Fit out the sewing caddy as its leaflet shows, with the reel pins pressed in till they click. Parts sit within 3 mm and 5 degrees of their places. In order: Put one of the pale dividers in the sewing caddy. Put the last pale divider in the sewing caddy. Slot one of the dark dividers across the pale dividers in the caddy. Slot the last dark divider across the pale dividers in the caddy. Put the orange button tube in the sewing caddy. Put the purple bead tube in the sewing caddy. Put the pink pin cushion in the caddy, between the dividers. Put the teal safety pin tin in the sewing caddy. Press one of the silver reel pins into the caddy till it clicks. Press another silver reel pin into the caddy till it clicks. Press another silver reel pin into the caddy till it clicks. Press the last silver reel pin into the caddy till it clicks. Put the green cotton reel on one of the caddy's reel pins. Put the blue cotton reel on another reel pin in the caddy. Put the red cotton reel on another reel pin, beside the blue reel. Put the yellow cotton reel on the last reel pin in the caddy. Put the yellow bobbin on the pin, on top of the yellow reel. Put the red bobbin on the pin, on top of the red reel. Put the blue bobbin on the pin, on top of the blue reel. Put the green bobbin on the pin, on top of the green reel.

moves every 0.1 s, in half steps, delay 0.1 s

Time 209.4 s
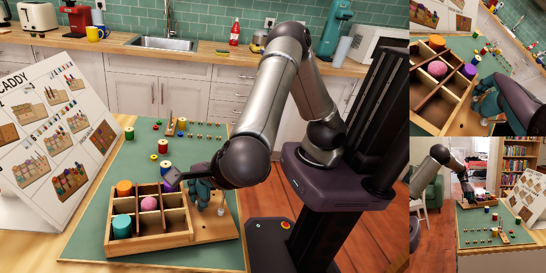C531 R506605349499600502467497594012t515532625i524560625m507560626r490543556l478542551e551523398

R498472499m500503500r500499501l500499501
R499486493t500501500i500501500m500502500r500500503
R500500491m499501499r500498506l501498505
R500512496m499499499r500499504l501499504
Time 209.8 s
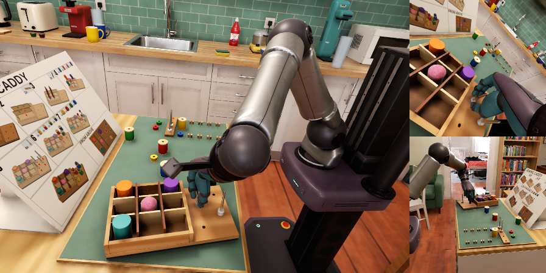C531 R506602348500600500467500594014t515532625i524560625m507562626r490542557l478541551e552522399

R500516500r500497504
R502516501r500498503l500500502
Rr500499503
Rl500500502
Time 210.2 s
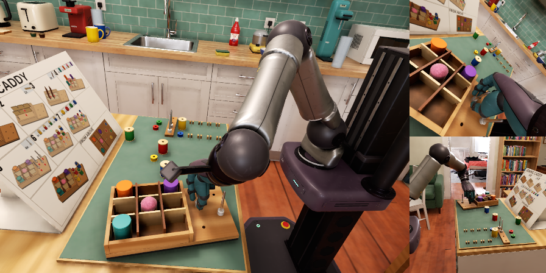C531 R506603348500600500467500595013t515533625i524561625m506561625r490540563l479540556e551523398

Rl500500502
Rr500500501
Rm500498500
Rm500497500
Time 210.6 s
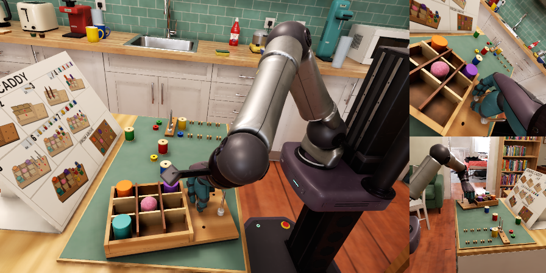C531 R506605347500600500467500595014t515533625i524561625m506563626r490540565l478540558e551523398

R502494501l501499501
R501486503
R502482501m500496499
R500482500
R501490498
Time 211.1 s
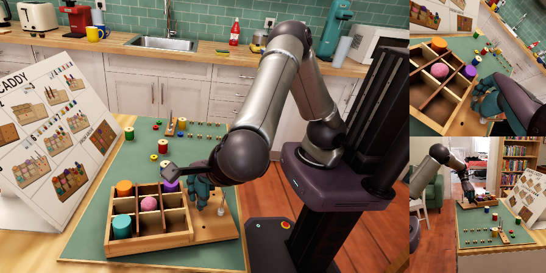C531 R506603347500600500467500594013t515533625i524561625m506561626r490540565l479539559e551523398

R501500498
R502508501
R502514501m500499499
R502514501
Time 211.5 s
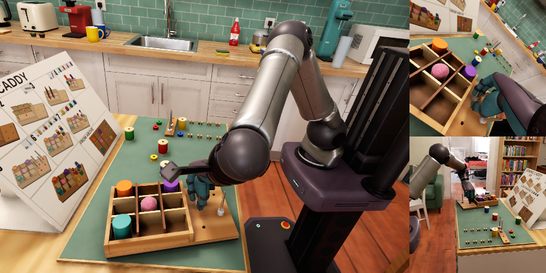C531 R506603347500600500467500595012t515533625i524561625m506559625r490540565l479539559e551523398

Rm500501500
hold
Rm501502502
Rm501502503
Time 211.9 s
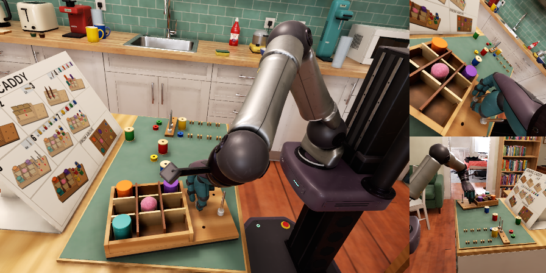C531 R506603347500600501467499595012t515533625i524561625m506559623r490540565l479539559e551523398

Rm501503503
R501502498t500496500i500505500m500508504
R501480498m500509504r500500501e501498507
R500448500m500510504e510488510
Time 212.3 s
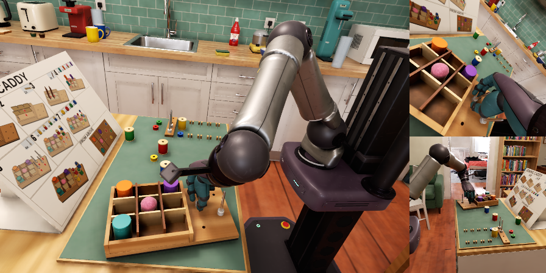C531 R506603347500600501467499595015t515531625i524563625m506560624r490540565l479539559e551523398

R501410503m500508502e522478514
R502380505499498502500m500500499e544464507
R502364510499492502500m500497498e556458510
R497366523500484500500
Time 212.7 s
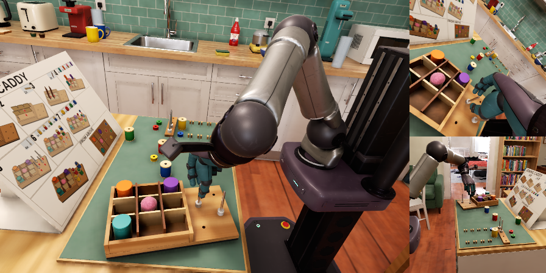C531 R506589347500600500467500594023t515529625i524565625m506568626r490540566l479539559e554520399

R487394559500478500500m500498499
R476430596500476500500
R467470625500476500500
R466496636500476500500
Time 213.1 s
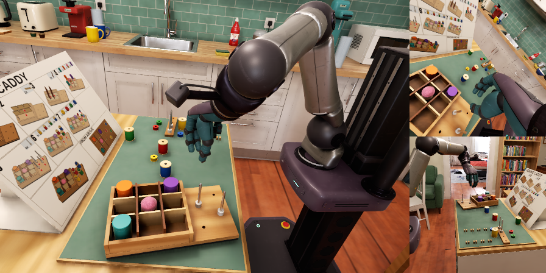C531 R503573357500600500456500590022t515529625i524566625m506566625r490540566l479539559e564513405

R464514640500476500500e568466572
R464522640500476500500e566472563
R464526640502476501500e566476551
R464526640502476501500e565480539
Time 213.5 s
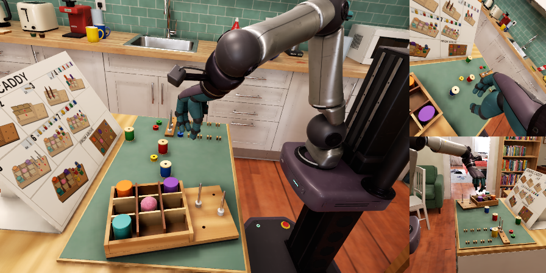C531 R496575379500600500444501583022t515529625i524566625m506566625r490540566l479539559e575507418

R466528640502476501500e560484532
R466528640499476502500
R466528640499476502500
R464528640499476502500
